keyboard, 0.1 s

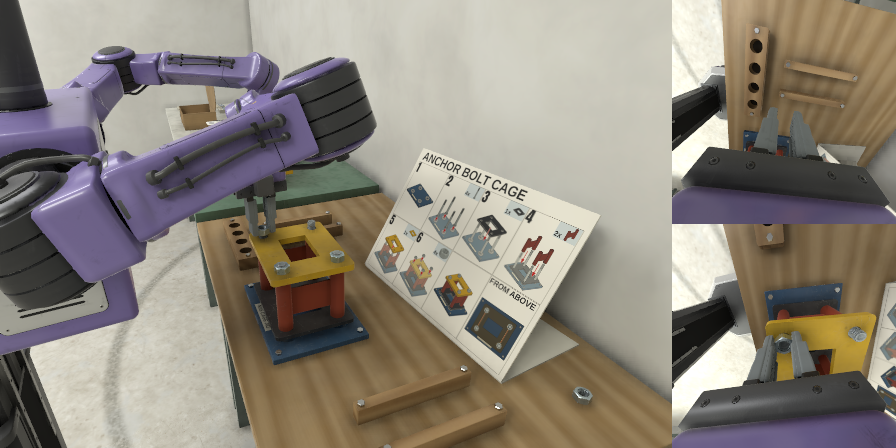R -147 369 765, 0 100 0, 89 0 45, 23. L -173 326 1018, 0 100 0, 93 0 37, 20. Base. Camera 538, 0 43 90, 100 1 0

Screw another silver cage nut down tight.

R> e13 x23
